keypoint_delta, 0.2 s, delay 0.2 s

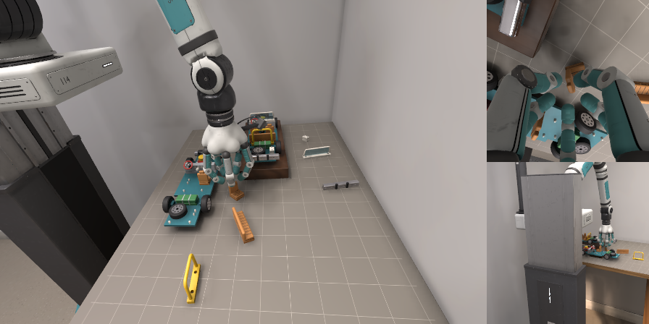R -70 343 468, 0 100 0, -49 0 -87, 34, tips 0 -25 146, 24 -8 147, 15 20 147, -14 20 147, -23 -8 147. Base. Camera 406, -6 55 84, 99 11 0

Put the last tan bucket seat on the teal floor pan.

R499518500503500503497500496i500500500m500500500r500500500l500501500
